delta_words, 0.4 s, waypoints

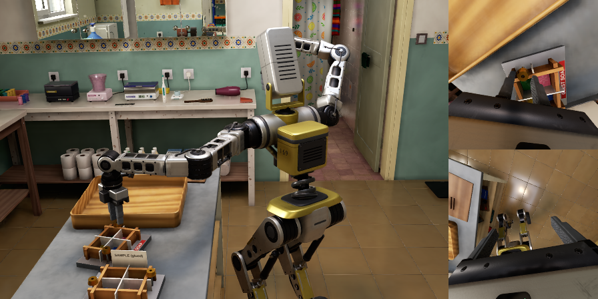R 220 467 2069, 0 100 0, 85 0 52, 110. L -385 747 1353, 0 100 0, 70 0 -71, 33. Base. Camera 831, -1 35 94, 100 3 0

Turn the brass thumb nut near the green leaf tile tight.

R down 1 away 1 L right 22 up 58 away 33 tipaway 0 open 77 B500500500
